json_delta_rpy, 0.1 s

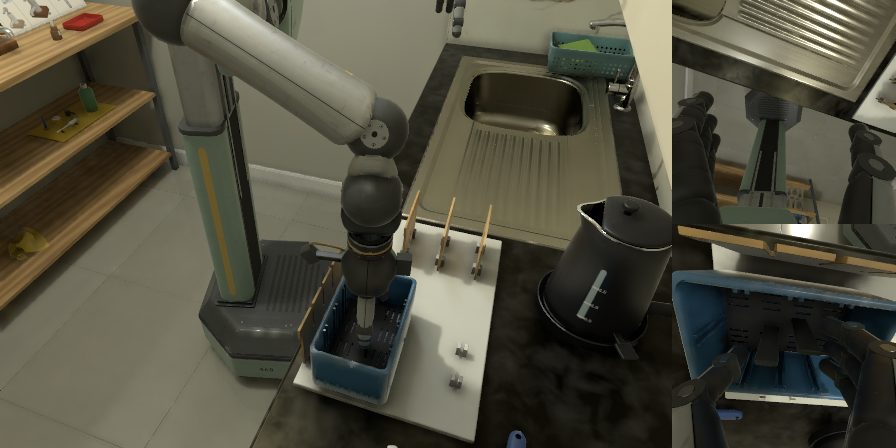R 320 -684 101, 1 2 -100, 5 100 3, 75, tips 0 -46 145, 23 43 147, 0 47 147, -23 43 147. L 482 -61 342, 0 0 -100, 0 -100 0, 126, tips 0 76 145, 23 -74 147, 0 -74 147, -23 -74 147. Base. Camera 311 -1156 693, -6 75 -66, 100 7 -1

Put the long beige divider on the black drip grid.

{"right": {"position": {"x": -0.7, "y": -0.3, "z": 0.6}, "grip": 0.57, "middle": {"middle_x": 0.0, "middle_y": -1.8, "middle_z": -0.1}}}
